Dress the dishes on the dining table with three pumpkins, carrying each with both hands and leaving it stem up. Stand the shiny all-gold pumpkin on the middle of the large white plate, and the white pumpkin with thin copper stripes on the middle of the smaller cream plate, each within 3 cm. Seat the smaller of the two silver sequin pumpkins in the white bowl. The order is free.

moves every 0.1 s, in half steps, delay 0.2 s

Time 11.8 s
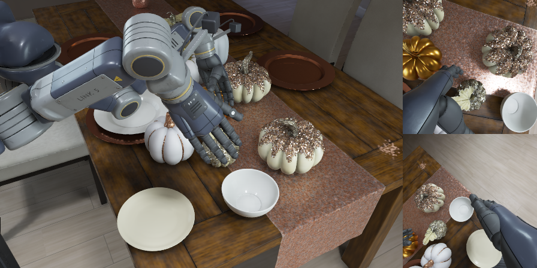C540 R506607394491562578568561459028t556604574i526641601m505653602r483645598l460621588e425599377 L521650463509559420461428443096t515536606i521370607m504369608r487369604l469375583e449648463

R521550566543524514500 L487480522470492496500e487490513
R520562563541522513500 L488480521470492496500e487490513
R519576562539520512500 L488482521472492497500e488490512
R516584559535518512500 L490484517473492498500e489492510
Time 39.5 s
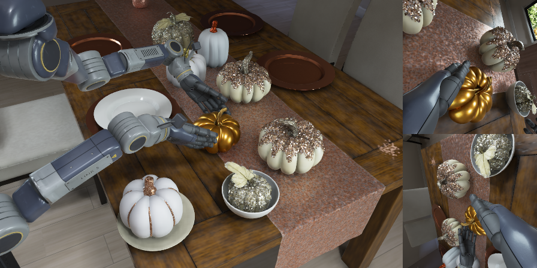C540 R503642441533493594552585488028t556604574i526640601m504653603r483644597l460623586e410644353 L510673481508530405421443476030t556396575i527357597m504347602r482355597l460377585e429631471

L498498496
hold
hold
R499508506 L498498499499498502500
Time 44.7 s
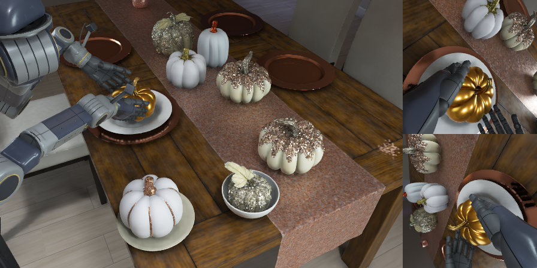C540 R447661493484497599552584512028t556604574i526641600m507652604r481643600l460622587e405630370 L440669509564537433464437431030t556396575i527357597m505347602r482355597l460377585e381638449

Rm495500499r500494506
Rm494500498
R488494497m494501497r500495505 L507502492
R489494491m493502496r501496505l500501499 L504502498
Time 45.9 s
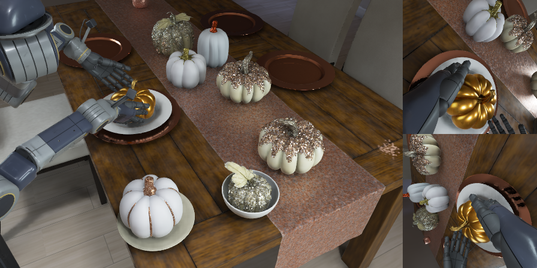C540 R448657486482494598551585515030t556604574i526641600m501656597r483640602l460623585e403637365 L438666514563535430462436434030t556396575i527357597m505347602r484367609l460377585e382633455

R518410455r500501498l500499501 L492410516r499496496
R519404453 L490406520
R518412457 L488412523r500499499e501458533
R517424464 L488422523e509464531
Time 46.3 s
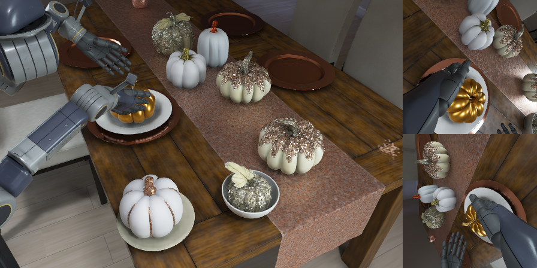C540 R451640477482493598551585515028t556604574i526641600m504654601r483644598l460623584e402641361 L436649518563535430462436434030t556396575i527357597m505347602r482356598l460377585e379627459

R511442474 L491442518e517478526
R508460484 L494462510e524494522
R503480490 L495482504e521502512
hold
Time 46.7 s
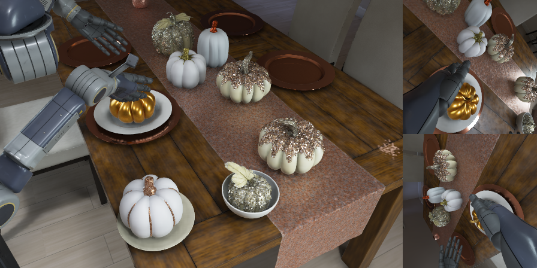C540 R454625470482494598551585515028t556604574i526641600m504654601r483644597l460623585e403640362 L434634523563535430462436434030t556396575i527357597m505347602r482355598l460377585e381619466

R499498497 L501498498
hold
hold
hold
R501500498
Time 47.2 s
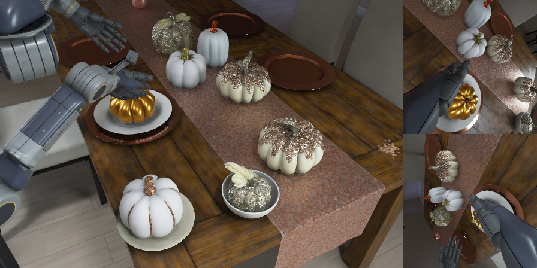C540 R455623470482493598551585515028t556604574i526641600m504654601r483644597l460623585e404639362 L434632524563535430462436434030t556396575i527357597m505347602r482355598l460377585e383619467

hold
hold
L502498497
hold
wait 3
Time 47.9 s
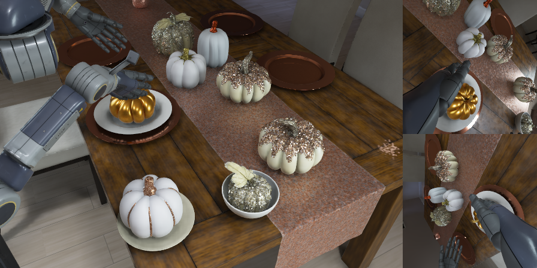C540 R455623470482493598551585515028t556604574i526641600m504654601r483644597l460623585e404639362 L434632524563535430462436434030t556396575i527357597m505347602r482355598l460377585e383620467

hold
hold
hold
hold
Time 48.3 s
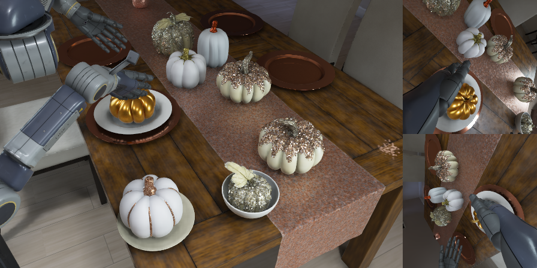C540 R455623470482493598551585515028t556604574i526641600m504654601r483644597l460623585e404639362 L434632524563535430462436434030t556396575i527357597m505347602r482355598l460377585e383620467

hold
hold
hold
hold
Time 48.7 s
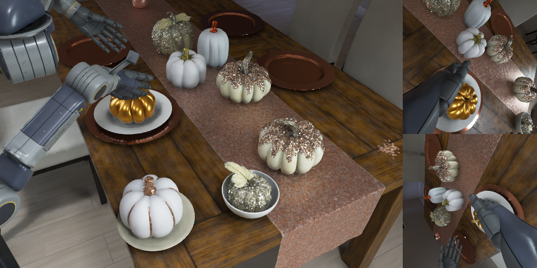C540 R455623470482493598551585515028t556604574i526641600m504654601r483644597l460623585e404639362 L434632524563535430462436434030t556396575i527357597m505347602r482355598l460377585e383620467

done
